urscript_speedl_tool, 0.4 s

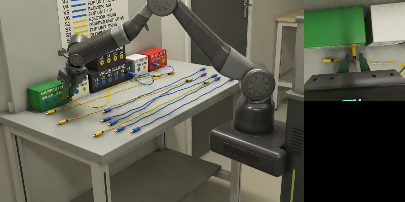R -353 535 1571, -31 92 25, 62 0 78, 26. Base. Camera 589, -1 35 94, 100 4 0

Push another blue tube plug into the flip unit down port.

speedl(in_tool([-0.105, 0.052, -0.173, -0.07, 0.00, 0.17]), a=5)
rq_move(196)
set_base([0.000, 0.000, 0.000])
